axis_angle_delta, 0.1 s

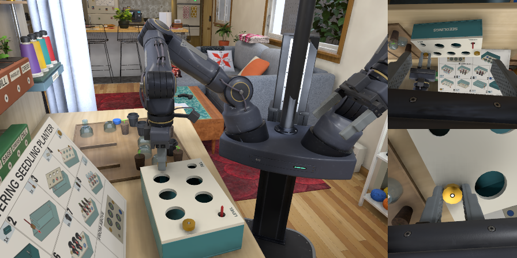R 441 -318 957, 0 0 -100, 93 36 0, 25. L 386 87 1123, 28 -62 -73, 91 40 0, 110. Base. Camera 1045 -21 1364, -86 -29 -41, -33 94 2

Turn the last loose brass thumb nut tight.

right position: 0.1 0.0 -0.1; rotation: 0.02 0.00 -1.00 27.0; gripper: 1.8
left position: 0.0 0.0 0.0
base: 0.0 0.0 0.0
